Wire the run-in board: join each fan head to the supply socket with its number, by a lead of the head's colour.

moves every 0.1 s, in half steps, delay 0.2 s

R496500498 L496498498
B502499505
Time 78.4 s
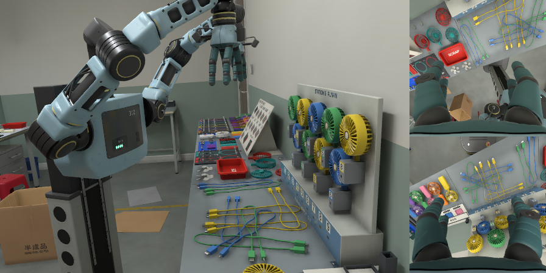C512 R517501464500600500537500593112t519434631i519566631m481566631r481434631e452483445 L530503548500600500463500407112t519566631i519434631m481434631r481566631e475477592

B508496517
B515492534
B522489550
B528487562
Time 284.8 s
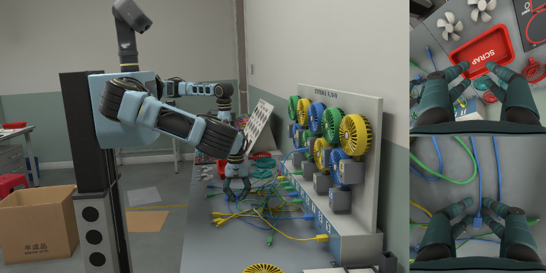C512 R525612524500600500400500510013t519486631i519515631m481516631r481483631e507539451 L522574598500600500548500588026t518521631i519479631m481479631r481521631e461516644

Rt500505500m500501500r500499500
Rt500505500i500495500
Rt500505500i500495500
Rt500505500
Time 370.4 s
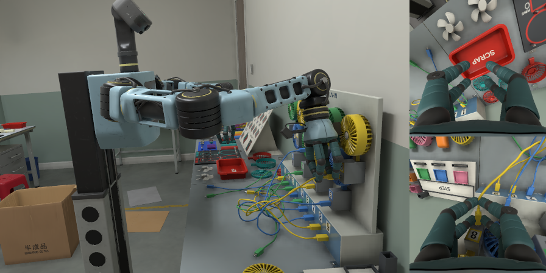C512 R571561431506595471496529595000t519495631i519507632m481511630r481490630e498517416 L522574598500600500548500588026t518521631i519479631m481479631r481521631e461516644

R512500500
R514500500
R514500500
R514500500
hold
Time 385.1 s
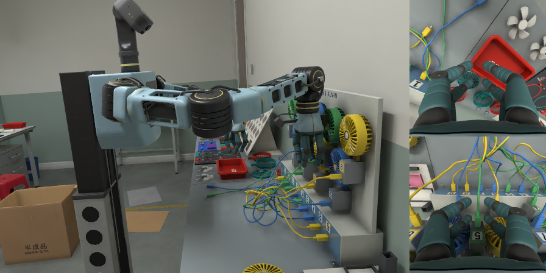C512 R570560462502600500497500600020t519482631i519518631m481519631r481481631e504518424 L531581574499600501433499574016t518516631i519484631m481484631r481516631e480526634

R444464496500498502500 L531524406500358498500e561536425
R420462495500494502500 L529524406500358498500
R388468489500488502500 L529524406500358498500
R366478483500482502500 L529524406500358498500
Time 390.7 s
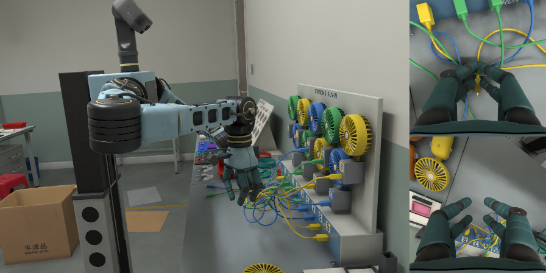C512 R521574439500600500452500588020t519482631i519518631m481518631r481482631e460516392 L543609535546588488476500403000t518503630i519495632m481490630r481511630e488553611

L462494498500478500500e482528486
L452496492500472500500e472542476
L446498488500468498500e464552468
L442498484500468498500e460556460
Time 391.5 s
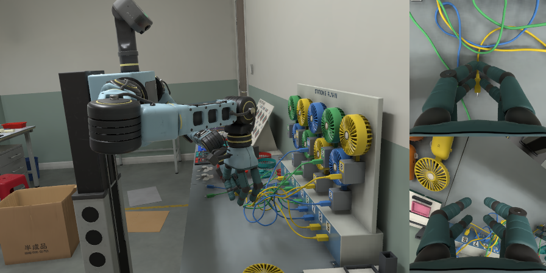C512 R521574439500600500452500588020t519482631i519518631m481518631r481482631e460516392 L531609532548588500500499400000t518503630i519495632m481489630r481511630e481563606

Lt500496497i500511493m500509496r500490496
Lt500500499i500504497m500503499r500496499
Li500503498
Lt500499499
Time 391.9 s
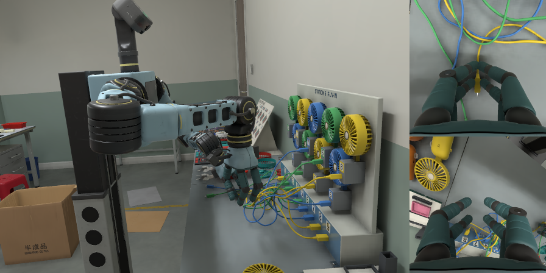C512 R521574439500600500452500588020t519482631i519518631m481518631r481482631e460516392 L527609531548588503508500400000t518506630i519495631m481488630r481511631e477567602

hold
Lt500499500i500503499m500504499
L498500502t500505500i500496499m500501499r500499499e494504496
L500502502500500502500t500511501i500488500m500498500r500503500e490508492
L500502502500500510500t500514500i500485500m500496500r500505500e490510486
L504500502500500520500t500509501i500488501r500505500e494510480
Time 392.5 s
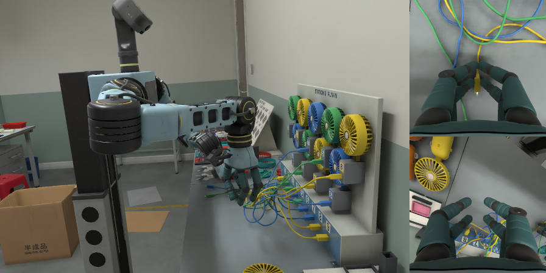C512 R521574439500600500452500588020t519482631i519518631m481518631r481482631e460516392 L527609531548588503508500400000t518508630i519494631m481487631r481512631e476567602

L504502502498500532500i500494500r500503500e496512470
L506502502496500540500t500500501i500499500
L506504502496500544500t500499500
L506504502496500546500t500498500i500501500
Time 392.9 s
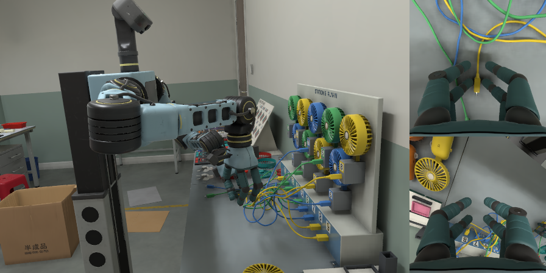C512 R521574439500600500452500588020t519482631i519518631m481518631r481482631e460516392 L528610531540591503508500400024t518520631i519480631m481484631r481517631e475569599

L506506502496500544500i500501500
L506506502496500540500i500501500
L504506502496500530500t500499500i500501500
L502504500498500520500i500501500
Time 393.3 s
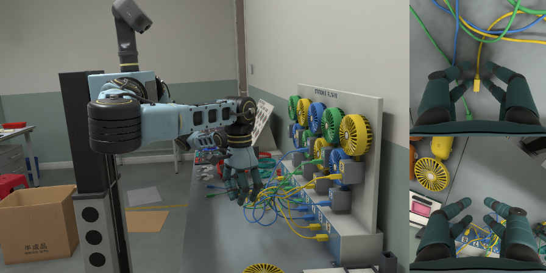C512 R521574439500600500452500588020t519482631i519518631m481518631r481482631e460516392 L528611532517598502508500400022t518519631i519481631m481483631r481517631e478569594

Li500501500
Lt500499500i500501500
Li500501500
Lt500496500i500505500m500504500r500496500
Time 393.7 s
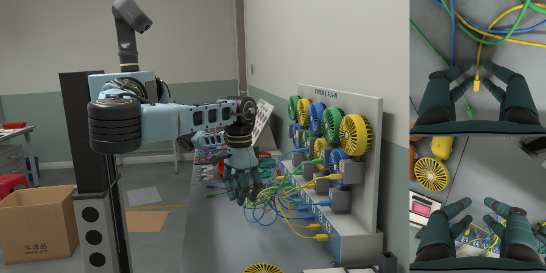C512 R521574439500600500452500588020t519482631i519518631m481518631r481482631e460516392 L529611532503600500508500400020t518518631i519482631m481483631r481517631e480568591

L498500502t500496500i500505500
Lt500496500i500505500m500504500r500496500
Lt500496500i500505500m500504500r500496500
L498502502t500496500i500505500m500504500r500496500
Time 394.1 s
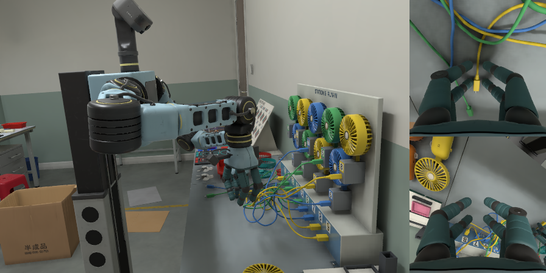C512 R521574439500600500452500588020t519482631i519518631m481518631r481482631e460516392 L529611531503600501508500400014t518515631i519485631m481485631r481515631e480568591

Lt500496500i500505500m500499500r500501500
L498502502t500495500i500505500m500499500r500501500
Lt500495500i500505500
Lt500495500i500505500
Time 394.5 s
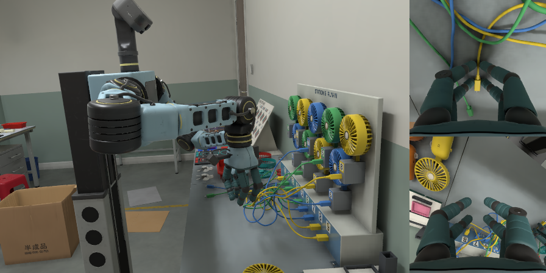C512 R521574439500600500452500588020t519482631i519518631m481518631r481482631e460516392 L529611532503600501508500400004t518510631i519491631m481487631r481513631e480568591

Lt500495500i500506499
Lt500494499i500507499
Lt500494497i500509496m500507498r500493498
Lt500480489i500529482m500527486r500473486
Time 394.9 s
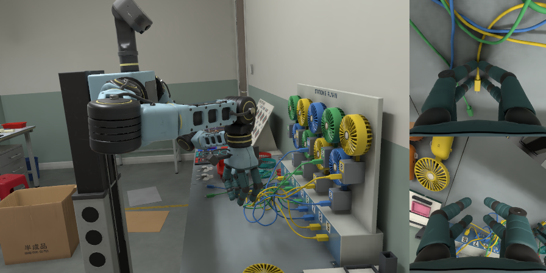C512 R521574439500600500452500588020t519482631i519518631m481518631r481482631e460516392 L529611532503600501508500400000t518508632i519492632m481486631r481514631e480568591

Lt500469478i500543463m500541470r500459470
Lt500465473i500547454m500545461r500455461
hold
Lt501469476
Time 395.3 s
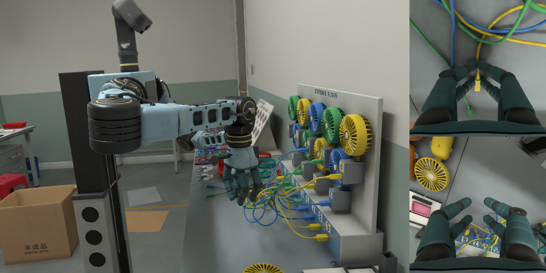C512 R521574439500600500452500588020t519482631i519518631m481518631r481482631e460516392 L529611532503600501508500400000t518506632i519493632m481489630r481511630e480568591

Lr500457462
hold
hold
Lt500469476
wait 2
L496494502
L490486500500504502500
L478470496500514504500
L464454492500528506500
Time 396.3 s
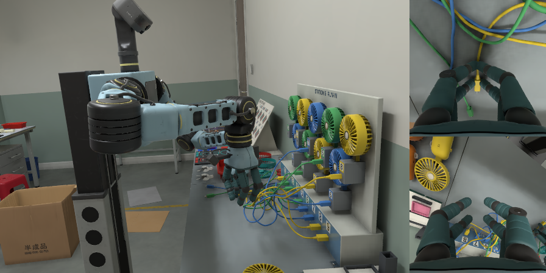C512 R521574439500600500452500588020t519482631i519518631m481518631r481482631e460516392 L529612532503600501508500400000t518504630i519495632m481489630r481510630e480568591

L448438486500550504500
L442428481500574504500e528478514
L446422478500600502500e562446529
L458422478500620502500e594408541
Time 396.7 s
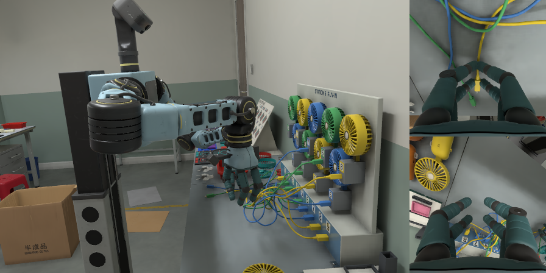C512 R521574439500600500452500588020t519482631i519518631m481518631r481482631e460516392 L524606530501600500496500400000t518504630i519495632m481489630r481510630e481568591

L470424480500636502500e612374543
L482426484502644502500e606362531
L492426488502648502500e582380515
L504426490502648502500e560404501
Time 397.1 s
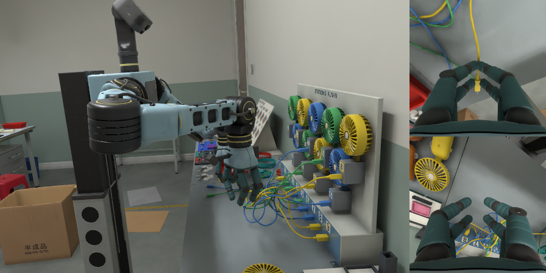C512 R521574439500600500452500588020t519482631i519518631m481518631r481482631e460516392 L517594526501600500442501419000t518504630i519495632m481489630r481510630e492557596

L520428492500650502500e544422494
L536430494500650502500
L548432498500650502500
L554432500500650502500
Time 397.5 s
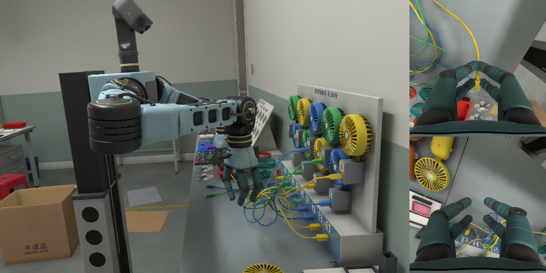C512 R521574439500600500452500588020t519482631i519518631m481518631r481482631e460516392 L517583524501600500401501484000t518504630i519495632m481489630r481510630e504541598

L560432499500648500500
L568432499500642500500
L584434501500626502500
L602436503498610502500
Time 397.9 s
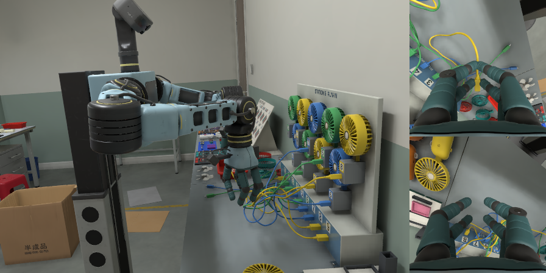C512 R521574439500600500452500588020t519482631i519518631m481518631r481482631e460516392 L526572523500600500420500560000t518504630i519495632m481489630r481510630e508531597

L622440505498590504500
L632444507498574504500
L628458507498558504500
L614474507498544502500
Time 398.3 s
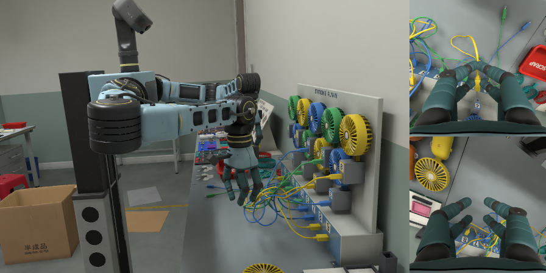C512 R521574439500600500452500588020t519482631i519518631m481518631r481482631e460516392 L540563523498600500471500596000t518504630i519495632m481489630r481510630e511523592

L586492505500528500500
L558504505
L532508504500506498500
L516508502
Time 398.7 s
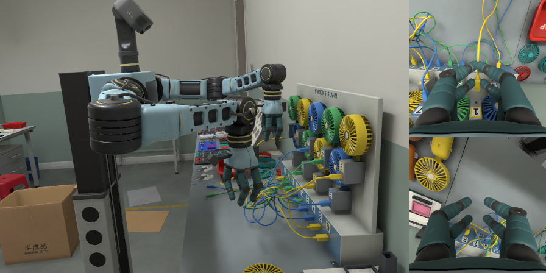C512 R521574439500600500452500588020t519482631i519518631m481518631r481482631e460516392 L559557524495600500497500600000t518504630i519495632m481489630r481510630e513517582

L506504502
hold
hold
hold
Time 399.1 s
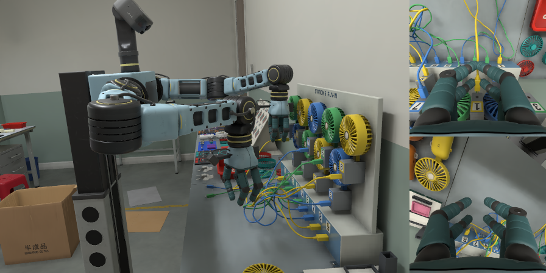C512 R521574439500600500452500588020t519482631i519518631m481518631r481482631e460516392 L564559524495600500500500600000t518504630i519495632m481489630r481510630e514516579

hold
hold
hold
hold
